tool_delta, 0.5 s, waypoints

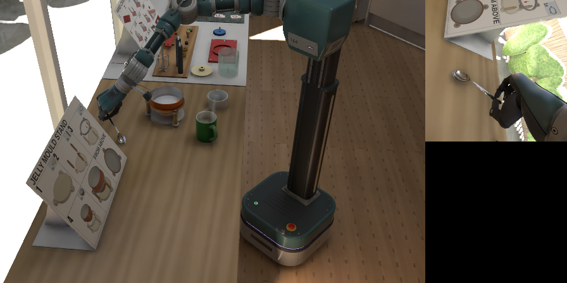R -380 1107 1505, -27 93 24, -69 -2 -72, 0, tips 18 36 106, 19 55 108, 7 45 63, -10 43 56, -22 41 51. Base. Camera 1168, 1 63 78, 100 -2 0

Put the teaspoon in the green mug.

R525517442481443472501t500507496i502492494r500500500l500500500 B500500500
